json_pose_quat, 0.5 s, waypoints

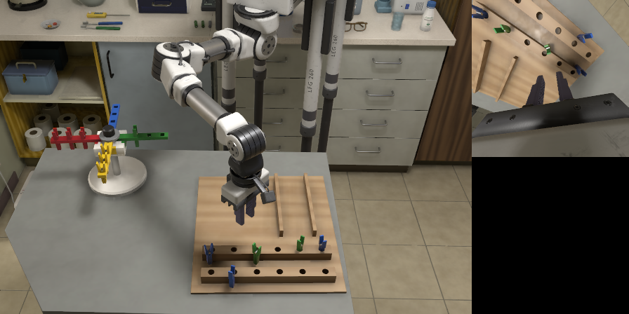R 778 223 149, -2 -1 -100, 96 -29 -1, 24. Base. Camera 1532 569 1030, -69 -34 -64, -44 90 0
{"arm": {"position": [0.778, 0.223, 0.149], "rotation": [0.003, -0.804, -0.595, 0.009], "gripper": 0.024}, "base": [0.000, 0.000, 0.000]}

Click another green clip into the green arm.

{"arm": {"position": [0.792, 0.263, 0.104], "rotation": [0.001, -0.771, -0.636, 0.005]}}
